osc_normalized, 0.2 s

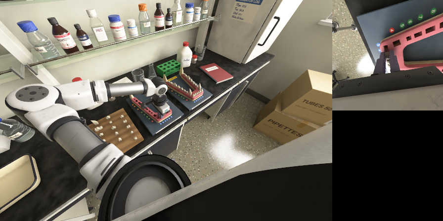R 612 -124 67, 0 0 -100, 95 30 0, 12. Base. Camera 240 -25 612, 57 -21 -79, -34 -94 0

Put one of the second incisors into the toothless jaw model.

[0.001, 0.000, 0.000, 0.004, 0.011, 0.000, 0.46, 0.000, 0.000, 0.000]
